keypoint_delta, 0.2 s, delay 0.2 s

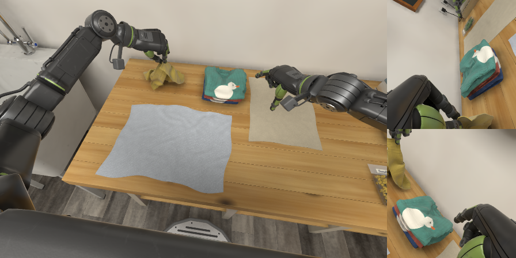R 234 421 431, -14 93 35, -35 -38 86, 72, tips 15 -12 123, 16 106 123, 6 43 75, -10 40 66, -22 39 60. L -109 402 569, 15 89 42, -97 22 -12, 0, tips 14 -37 126, 18 -50 125, 7 -45 64, -10 -43 57, -22 -42 51. Base. Head 8 56. Camera 1426, 0 83 56, 100 0 0

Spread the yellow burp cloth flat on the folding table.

R500500500498498504502502496t500500499i500501500m500500500r500500500l501500500 L489460493514502492512498496t501487496i501512496m500500499r500500500l501501500 B500500500 E499500
